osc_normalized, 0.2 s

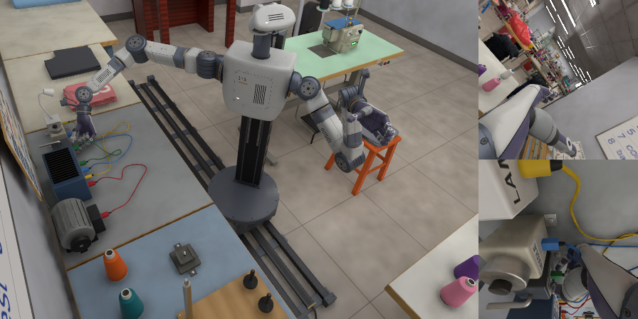R 499 -661 851, 97 18 -17, -20 16 -97, 13, tips 13 28 124, 15 67 125, 6 43 74, -10 40 66, -21 39 58. L 448 433 1268, 96 -23 13, -24 -97 1, 96, tips 15 12 123, 21 -106 124, 4 -106 125, -13 -107 122, -28 -104 102. Base. Camera 1285 243 1851, -69 -16 -71, -30 95 8

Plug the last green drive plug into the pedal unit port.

[-0.108, 0.006, 0.021, 0.000, 0.000, 0.000, 0.55, 0.012, -0.025, -0.002, 0.001, 0.012, 0.000, 0.000, 0.000, 0.000, 0.000, 0.000, 0.000, 0.000, 0.000, 0.000, 0.000, 0.000, 0.000, 0.000, 0.000, 0.000, -1.00, 0.000, 0.000, 0.000, 0.000, 0.000, 0.000, 0.000, 0.000, 0.000, 0.000, 0.000, 0.000, 0.000, 0.000, 0.000, 0.000, 0.000, 0.000]
